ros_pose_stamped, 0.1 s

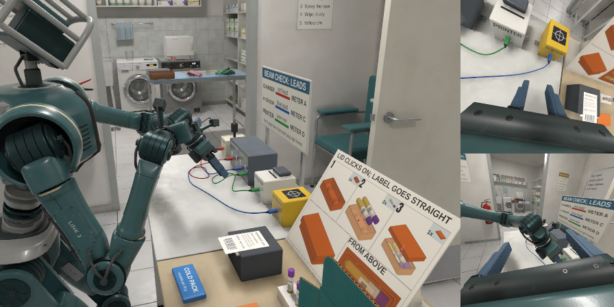R 370 -91 337, 38 92 -7, 89 -34 31, 110. L 514 -16 161, 57 -20 -80, -1 -97 24, 33. Base. Camera 221 -1064 611, 27 90 -33, 96 -29 -1
right_pose: {position: {x: 0.3701, y: -0.0913, z: 0.3371}, orientation: {x: -0.534, y: -0.500, z: -0.619, w: 0.286}}
right_gripper: {position: 0.1100}
left_pose: {position: {x: 0.5144, y: -0.0156, z: 0.1612}, orientation: {x: 0.948, y: 0.032, z: 0.295, w: 0.115}}
left_gripper: {position: 0.0335}
base: {forward: 0.0000, left: 0.0000, turn_left: 0.000}

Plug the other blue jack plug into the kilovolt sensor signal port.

finished: true
